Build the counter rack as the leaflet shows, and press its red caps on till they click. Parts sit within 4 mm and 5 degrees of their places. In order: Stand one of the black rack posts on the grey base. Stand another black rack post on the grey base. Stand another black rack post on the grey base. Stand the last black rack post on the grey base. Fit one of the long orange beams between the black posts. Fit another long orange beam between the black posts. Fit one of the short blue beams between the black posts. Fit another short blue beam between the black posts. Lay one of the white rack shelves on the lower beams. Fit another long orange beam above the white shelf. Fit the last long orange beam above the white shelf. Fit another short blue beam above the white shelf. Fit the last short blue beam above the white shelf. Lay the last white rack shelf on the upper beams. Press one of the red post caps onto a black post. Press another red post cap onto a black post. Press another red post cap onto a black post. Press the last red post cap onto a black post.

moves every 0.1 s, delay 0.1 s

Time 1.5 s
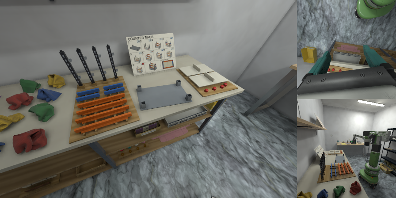C546 R652561305500600500424500435094e645521221 E459545

hold
E500490
E500466
E500440
E500427
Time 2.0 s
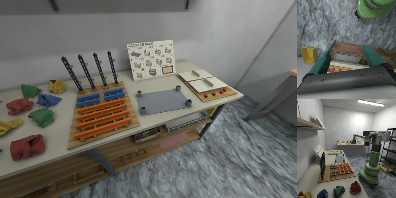C539 R652563305500600500424500435094e645523221 E459538

E500437
hold
hold
hold
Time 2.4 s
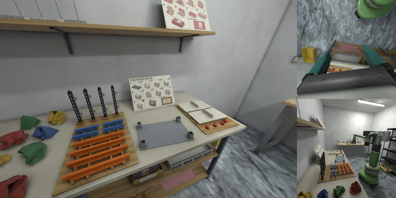C527 R652568305500600500424500435094e645528221 E459526

hold
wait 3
R500498500
R500493500e500493500
R500485500e500485500
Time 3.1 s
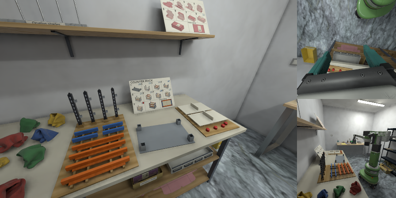C526 R652568305500600500424500435094e645527221 E459526

R500478500e500479500
R500474500e500477500
R500473500e500475501
R500475500e500476500
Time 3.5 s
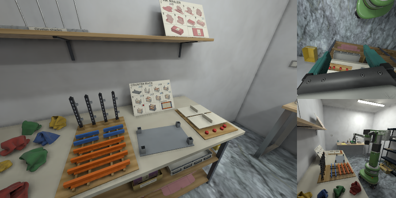C526 R652567305500600500424500435094e645526221 E459526

R500477500e500477500
R500477500e500478500
R500479500e500479500
R500480500e500479500
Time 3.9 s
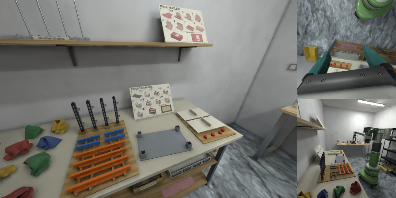C526 R652566305500600500424500435094e645526221 E459526

R500483500e500481499
R500489499e500486499
hold
hold
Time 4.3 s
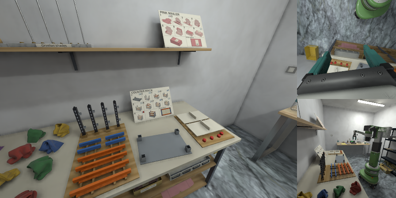C526 R652568305500600500424500435094e645528221 E459526

hold
hold
hold
B501501499
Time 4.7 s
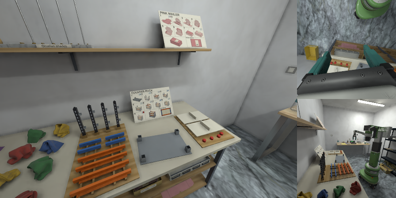C526 R652568305500600500424500435094e645528221 E459526

B504506496
B509514492
R498499500 B515522488
B519529484
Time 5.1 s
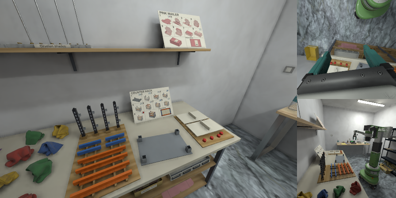C526 R652568305500600500424500435094e645528221 E459526

B524535481
B528541477
B531546474
B534550472
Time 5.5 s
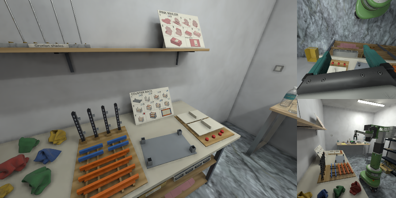C526 R652568305500600500424500435094e645528221 E459526

B536553471
B538555469
B539556468
R500500500 B538555469
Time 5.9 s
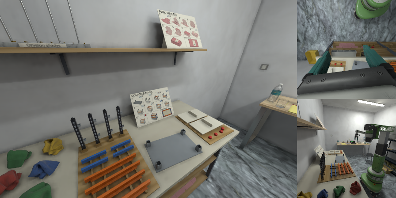C526 R652568305500600500424500435094e645528221 E459526

B537554470
B535552471
B533548473
B530544475
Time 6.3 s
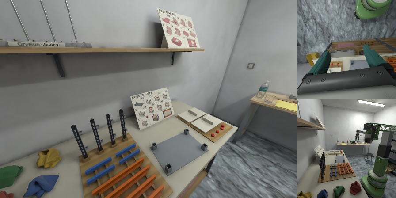C526 R652568305500600500424500435094e645528221 E459526

B526539478
B522533482
B518526486
B513518489
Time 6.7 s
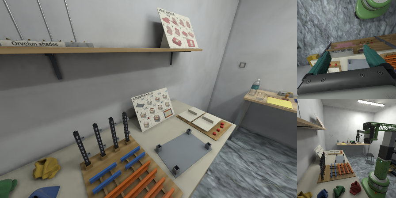C526 R652568305500600500424500435094e645528221 E459526

B507511494
hold
hold
hold
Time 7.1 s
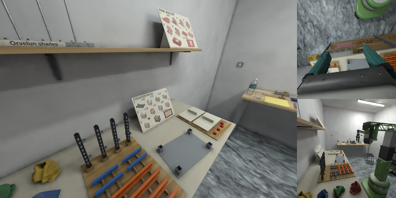C526 R652568305500600500424500435094e645528221 E459526

hold
R487501505500500500460
R474502512500500500460
R461503518500500500460
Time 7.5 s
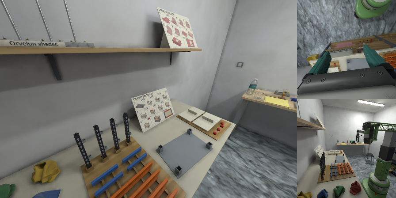C526 R647568307500600500424500435094e645528223 E459526

R453503521e501492522
R449504522500499500460e501491526
R449504522500499500460e501493529
R449504522500500501468e500494532
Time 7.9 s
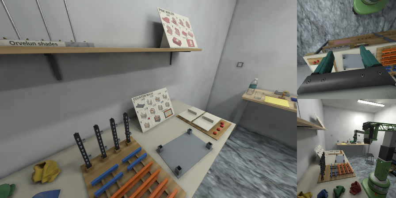C526 R626570316501600500425500434065e646525234 E459526

R449505522e498493535
R449505520500500500500e496493538
R448504517e495493537
R447504514e493493537
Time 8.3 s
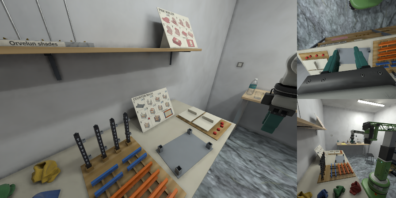C526 R604572325501600500424500435042e644521249 E459526

R446505512e491493538
R445506509e489493539
R445506508e486492540
R446506506
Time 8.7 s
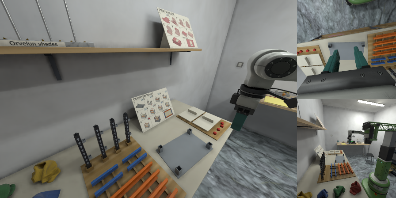C526 R581574329501600500424500435042e639518267 E459526

R445505504
R445505503
R445506502
R445506500e472493540
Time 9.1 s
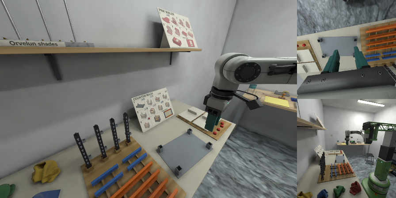C526 R558577331501600500424500435042e630516285 E459526

R445506499e467492540
R445506499e465495539
R445506498500499501500e462497538
R445506497
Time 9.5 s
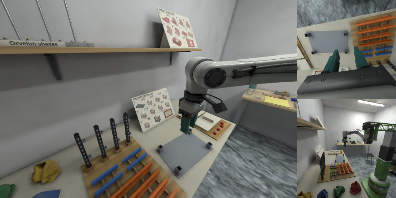C526 R534580330501600499425500434042e615513302 E459526

R445505496
R445506496
R446506495
R446506495e450500524
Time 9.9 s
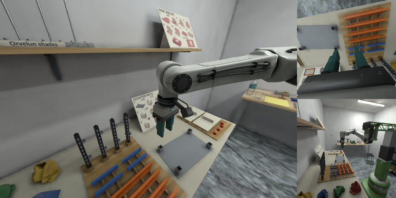C526 R511583329500600499425500434042e595514316 E459526

R445506494e448500521
R445505494e447502518
R445506495e447504515
R445506496
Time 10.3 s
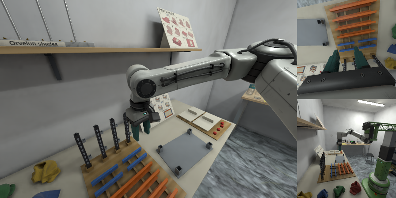C526 R487585327500600499425500434042e572514324 E459526

R445505496
R446505496
R446505497
R445505498e446507498
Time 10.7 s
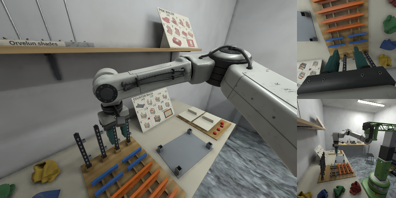C526 R464587325501600499425500434042e549518327 E459526

R445504499
R445503500
R445503502
R445501506
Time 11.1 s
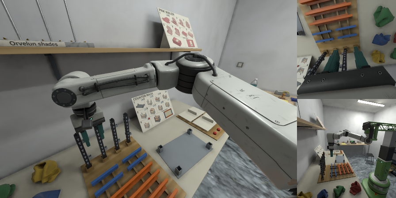C526 R440589325501600499425500434042e526523324 E459526

R448499511e448511480
R455495520e452507477
R463492527
R474495526
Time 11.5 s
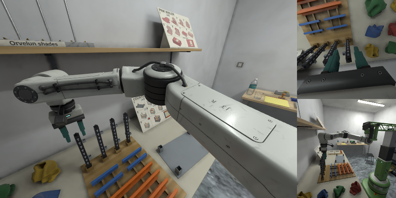C526 R421588333501600499425500434042e504527314 E459526

R483501520
R492502511
R497500504
hold
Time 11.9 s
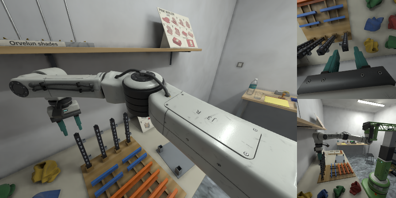C526 R416588338500600499425500434042e497530310 E459526

hold
E501502
E504518
E509542
E514563
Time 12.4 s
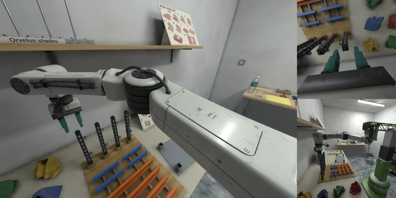C530 R418587339500600500424500435042e498529310 E460530

E514564
E510545
hold
hold
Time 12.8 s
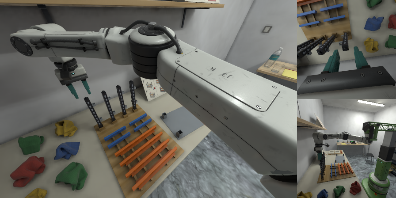C543 R423582344500600500421500439042e503524310 E463542

hold
hold
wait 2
R502511500
R504522500
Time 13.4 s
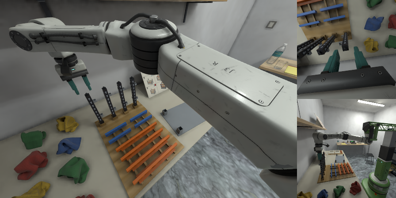C543 R424582344500600500421500439042e503524311 E463543

R504531500e505514506
R502532500e503512503
R500527500e499513501
R500518500501499500460
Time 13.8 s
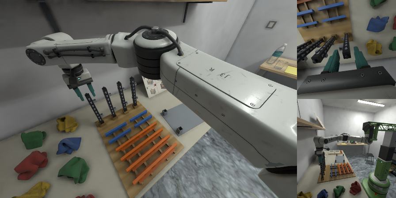C543 R425595344500600500421500439042e504530312 E463543

R500508500501499500460
R501503500500500500460
R500499500
R500499499500500500465
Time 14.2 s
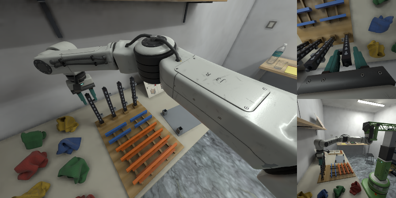C543 R425598344500600500421500439030e505532313 E463543

hold
R500497500
R500487500
R500475500
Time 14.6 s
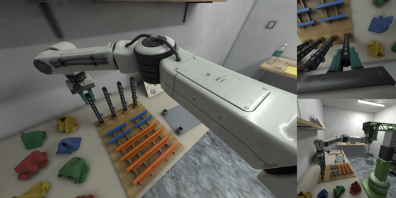C543 R425598344500600500421500439023e505531312 E463543

R501469500
R502470500500501500500
R510476498500504500500e512482505
R520484497500509500500e525482512
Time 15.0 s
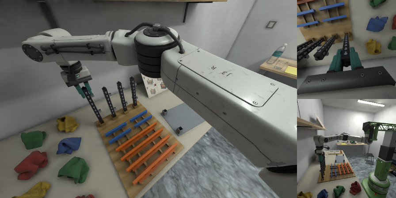C543 R425586344500600500420500440023e507524313 E463543

R534488496500514500500e541482519
R543489494499518500500e550481520
R550490492499520500500
R553490492500522500500
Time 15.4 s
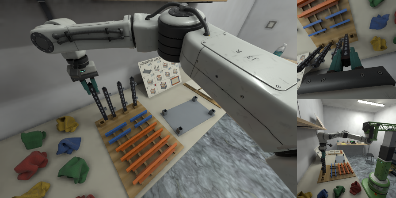C543 R440581342500600500409500458023e527516321 E463543

R554491494500523500500
R554492497499524500500e553480504
R554493501499524500500e551480500
R555495505499525499500e551491500
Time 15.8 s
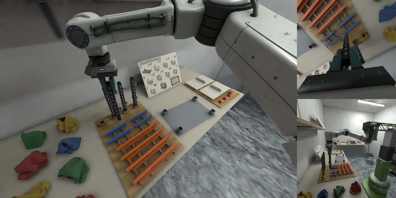C543 R463577340500600500400500491023e550508323 E463543

R553496510500526500500e551503501
R552498514500526500500e548502498
R551499518500526500500e543496494
R549500522500525500500e539494491
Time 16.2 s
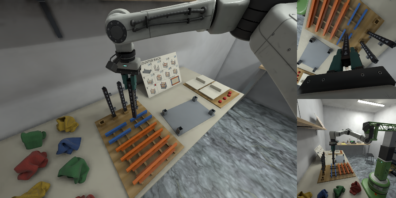C543 R486576344500600500404500528023e571508322 E463543

R548501525500525500500e535496491
R548502525500526500500e532496490
R549504525500526499500e533507492
R548505525500525499500e533515493
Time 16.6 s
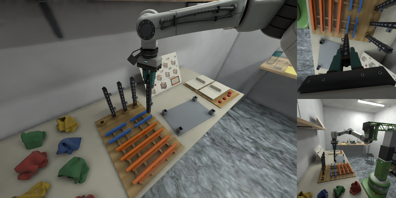C543 R506577355500600500422500562023e585508318 E463543

R546507523500523500500
R542508520500521500500
R534510516500516500500
R524513511500511500500
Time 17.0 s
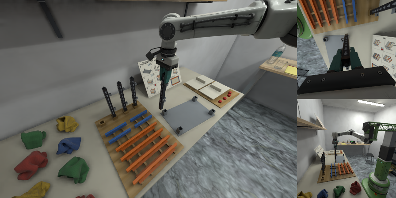C543 R525581364500600500446500584023e596512315 E463543

R513515506500506500500
R505515502
R501510500
R500504499500500500500
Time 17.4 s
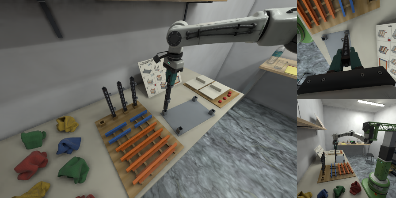C543 R530587366500600500453500588023e598516315 E463543

hold
hold
R499500500
R499502500
R499504499
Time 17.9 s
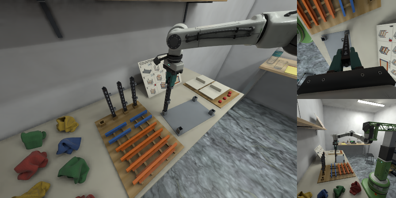C543 R530588366500600500453500588023e598516315 E463543

R499506499
R500511500e497501502
R500515500e498504502
R500517500
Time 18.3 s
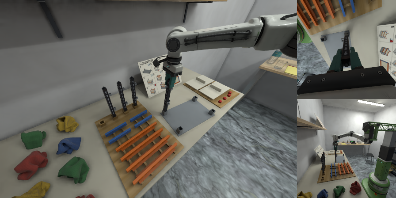C543 R530593366500600500453500588023e597518315 E463543

R500517499
R500514499
R500509500
R500504500
